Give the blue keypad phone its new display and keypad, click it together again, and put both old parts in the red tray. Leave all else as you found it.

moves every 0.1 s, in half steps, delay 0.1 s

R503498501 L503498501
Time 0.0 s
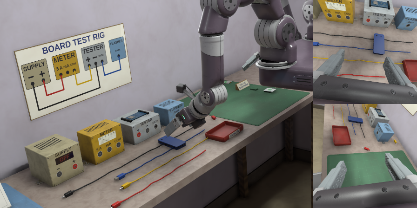C519 R584627677419553473447456573094e623531710 L502637581450565558576502565094e541532555

B499495501
B498484504
R504500503 B497468508
B496454511
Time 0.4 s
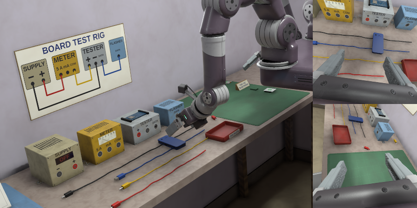C519 R585627678420553473447456572094e625531712 L503638582450565558576501565094e544531556

B494445513
B494443514
B495446514
R496498493 B496455511
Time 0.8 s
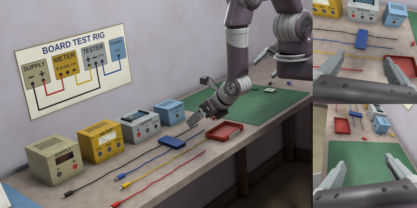C519 R601627694420552470444456571094e637531726 L523636595447565555573502568094e561531568

B497469508
B498485504
hold
hold
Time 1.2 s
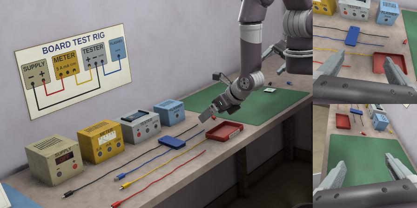C519 R608627702421552468443456569094e644531736 L532636601446565554572502569094e572532576

hold
hold
L505496504
hold
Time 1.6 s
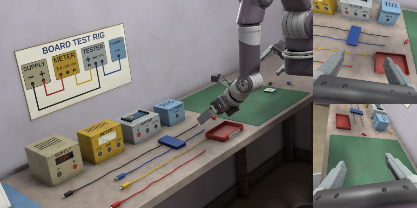C519 R607627700421553468443456569094e644531736 L530637599446565554572502569094e572532576

hold
hold
hold
R501498502501498502500
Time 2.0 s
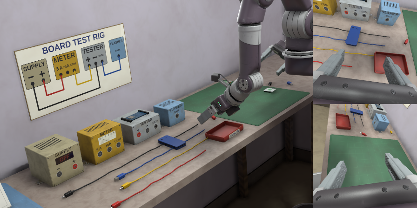C519 R607627700421553468443456569094e644531736 L531637600446565554572502569094e572532576

R501498502506496503500
R499498503512492505500
R496496505519484510500
R495496507526478515500
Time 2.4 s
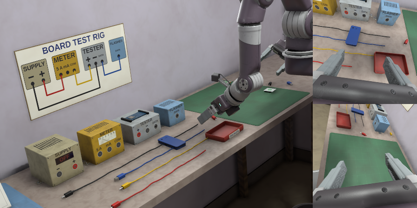C519 R607627701421552468442452565094e644531735 L531637600446565554572502569094e572532576

R494494510533472519500e502498504
R492494511541468521500e498496505
R490492512548462526500e497494504
R491492514555458530500e501494502
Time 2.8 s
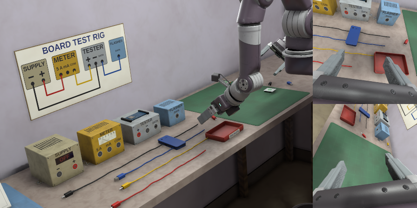C519 R605626703421550464439429534094e644530736 L531637600446565554572502569094e572531576

R491492516561452533500e501494502
R492492518566448537500e501492502
R492492518570444542500e501492502
R491490521576442545500e501492502
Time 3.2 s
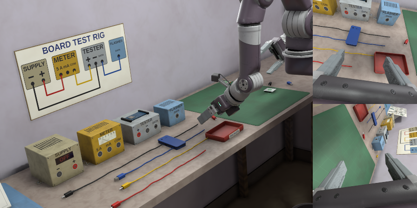C519 R603624706423548459457413478094e644529736 L531637600446565554572502569094e572532576

R492492523580438548500e499490503
R494492526584434550500e499490503
R495492528587432553500e501490502
R495492530589430556500e501488502
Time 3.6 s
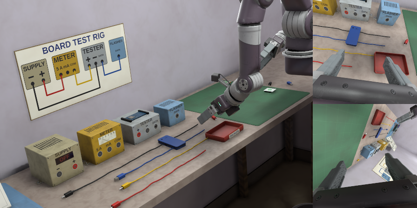C519 R601623711427549452509438422094e645527737 L531637600446565554572502569094e572532576

R496494531590428558500e501490502
R498494535591426560500e504490503
R500494538591424560500e503488501
R503496539589422561500e502488504
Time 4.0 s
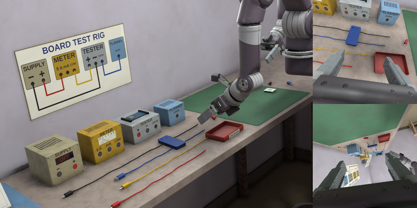C519 R600622717432552449560499420094e645524737 L531637600446565554572502569094e572532576

R503496539588420559500e501488502
R504496541586420558500e503490501
R505496543583420558500e502488499
R506496545579420555500e503488501
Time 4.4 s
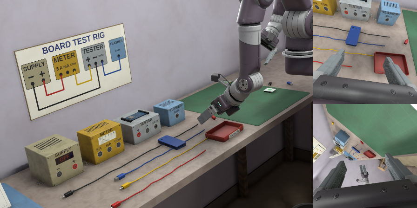C519 R600621727440560447573568495094e646522738 L531637600446565554572502569094e572532576

R507494546576422552500e503488501
R508494548572422550500e505490502
R508494545568424545500e503492501
R508494544563428541500e503492501
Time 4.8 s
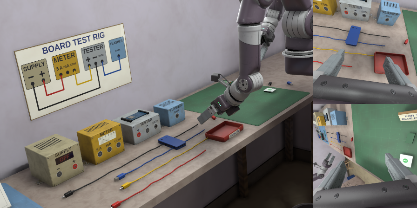C519 R601620737447568449527570566094e646520738 L531637600446565554572502569094e572532576

R508494544558432537500e503492501
R508494541552434533500e503494501
R506492537547440529500e503494501
R507492535541446526500e503494501
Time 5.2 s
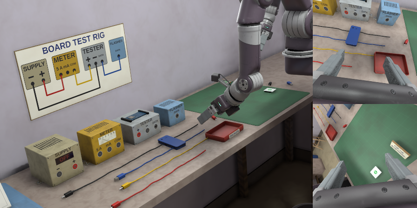C519 R603619745453575454479541589094e647518738 L531637600446565554572502569094e572532576

R507494530536452521500e503494501
R507496526530460518500e502496499
R503494523525466514500e502496499
R504494516519474510500e500498500
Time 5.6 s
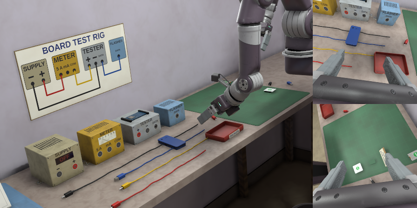C519 R604618751456580459444512582094e647517738 L531637600446565554572502569094e572532576

R504496512513482507500e500498500
R504498507506490503500e500500500
R501498502503496501500e500500500
R502498499e500498500
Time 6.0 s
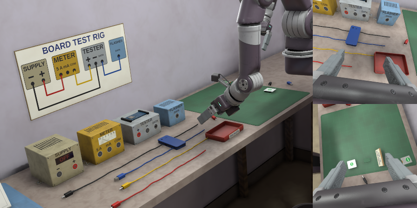C519 R604617754458582461432500573094e647517738 L531637600446565554572502569094e572532576

Re500500500
hold
hold
hold
hold
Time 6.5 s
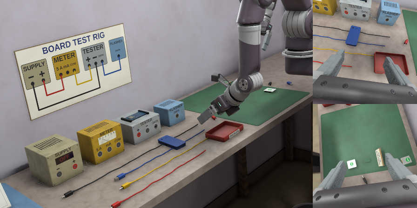C519 R604617754458582461432500573094e647517738 L531637600446565554572502569094e572532576

R504496498
hold
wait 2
R503500501
R503510501e499508503 L502508499e500510500
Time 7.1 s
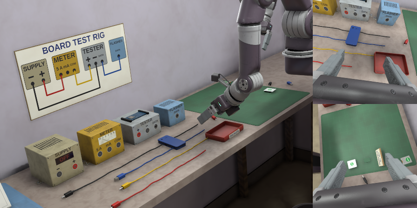C519 R604617754458582461432500573094e647516738 L531637600446565554572502569094e572532576

R502524499e497522504 L502524499e500526500
R502540499e496536505 L502540499e496542497
R500540500e499538503 L502540499e496542497
R500534500e500534500 L502534499e500534500
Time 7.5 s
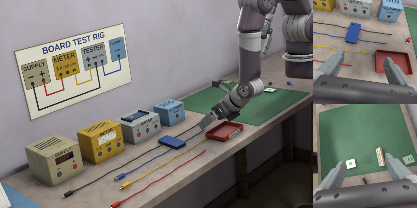C519 R604623754458582461432500573094e647521739 L531643600446565554572502569094e572537575

R502530499e501532497 L503530501e501532502
R504532500e502534499 L503532501e500534500
R503534501e500534500 L502532499e500534500
R502532499e500532500 L502530499e500532500
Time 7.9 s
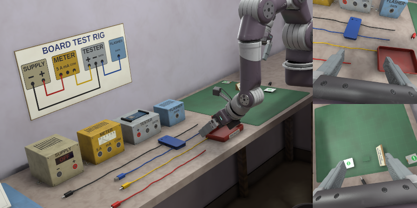C519 R604630754458582461432500573094e647528739 L531650600446565554572502569094e571544575

R502524499e501526497 L502524499e504526503
Re503516494 Le505514504
hold
hold
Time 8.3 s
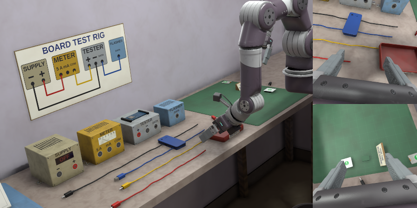C519 R604634754458582461432500573094e647534738 L531655600446565554572502569094e572549576

hold
hold
L491500505499500498478
L479498511496500497500
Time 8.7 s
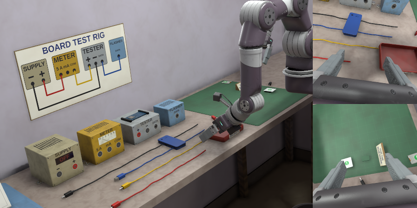C519 R604634754458582461432500573094e647534738 L531654600446565554572502569094e572549576

L459500522492502493500
L443500528490502490500
L426502535486502487500
L415500541485502485500
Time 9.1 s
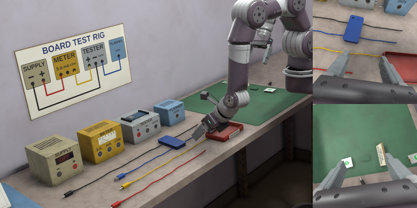C519 R604634754458582461432500573094e647534738 L523655604450570551573501569072e567548582

L412500543484502483500
L414500542483504484500
L421500538483504486500
L431498532487502489500
